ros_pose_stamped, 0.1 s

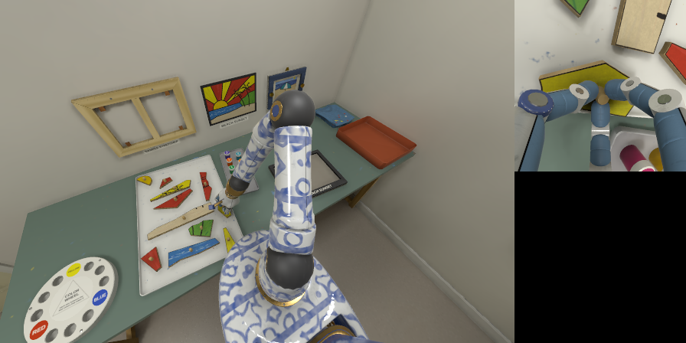R 434 55 52, 27 27 -92, 93 -32 18, 9, tips 0 -10 146, 11 7 146, -11 7 146. Base. Head -29 51. Camera 7 114 801, 55 -31 -78, -48 -87 0
pose: {position: {x: 0.4340, y: 0.0552, z: 0.0516}, orientation: {x: -0.789, y: -0.583, z: -0.193, w: 0.030}}
gripper: {position: 0.0085}
thumb: {thumb_x: 0.0000, thumb_y: -0.0105, thumb_z: 0.1462}
index: {index_x: 0.0114, index_y: 0.0067, index_z: 0.1460}
middle: {middle_x: -0.0112, middle_y: 0.0068, middle_z: 0.1458}
base: {forward: 0.0000, left: 0.0000, turn_left: 0.000}
head: {pan: -0.506, tilt: 0.888}

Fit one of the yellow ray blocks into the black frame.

pose: {position: {x: 0.4341, y: 0.0553, z: 0.0744}, orientation: {x: -0.789, y: -0.583, z: -0.193, w: 0.031}}
gripper: {position: 0.0000}
thumb: {thumb_x: 0.0000, thumb_y: -0.0046, thumb_z: 0.1433}
index: {index_x: 0.0044, index_y: 0.0026, index_z: 0.1421}
middle: {middle_x: -0.0042, middle_y: 0.0025, middle_z: 0.1419}
base: {forward: 0.0001, left: -0.0001, turn_left: 0.000}
